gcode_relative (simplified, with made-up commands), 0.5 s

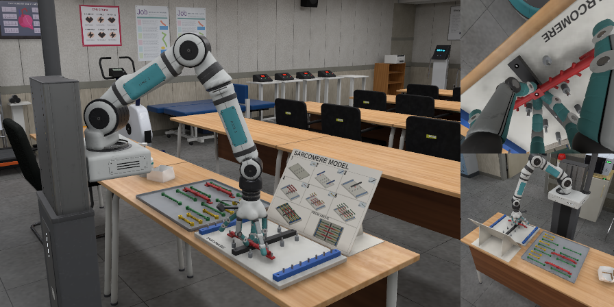R 420 -300 767, -2 0 -100, 100 10 -2, 11, tips 0 -14 145, 111 -36 130, 8 11 145, -7 11 145, -111 -36 131. Base. Camera -332 -1441 1404, 50 83 -24, 86 -51 -1

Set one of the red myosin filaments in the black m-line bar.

G91 G1 X0.1 Y0.1 Z-0.7 A0.0 B0.0 C0.0 S0.0
M100 (thumb) 0.0 -14.0 12.7
M100 (middle) 3.3 11.1 8.8
M100 (ring) -2.4 13.1 10.1
M100 (little) -3.3 -0.8 -3.1
